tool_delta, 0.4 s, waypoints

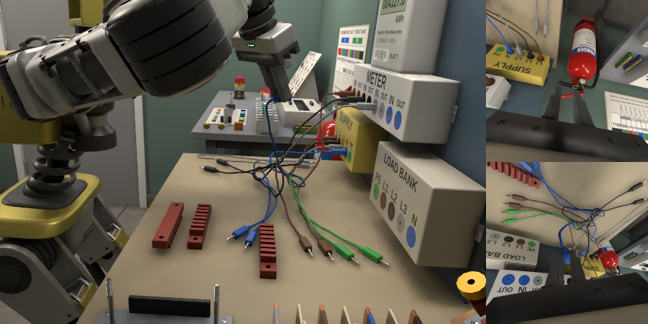R 72 94 670, 39 87 30, -61 0 79, 12. L 130 68 1096, 64 77 -2, 4 0 100, 21. Base. Camera 334, 1 32 95, 100 -4 0

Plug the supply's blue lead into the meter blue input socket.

R482436512526499546489 L500500500 B500500500
